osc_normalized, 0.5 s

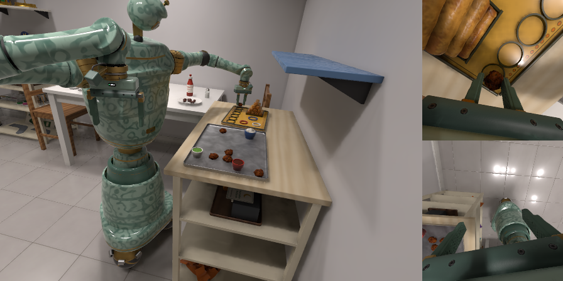R 362 -325 220, 0 0 -100, -82 -58 0, 110. L 339 674 51, -1 -1 -100, -79 -61 1, 34. Base. Camera 852 -699 460, -42 80 -44, 86 50 8

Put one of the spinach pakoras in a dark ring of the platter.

[0.000, 0.000, 0.000, 0.000, 0.000, 0.000, -1.00, -0.003, 0.011, -0.007, 0.003, -0.006, -0.015, 0.40, 0.000, 0.000, 0.000]
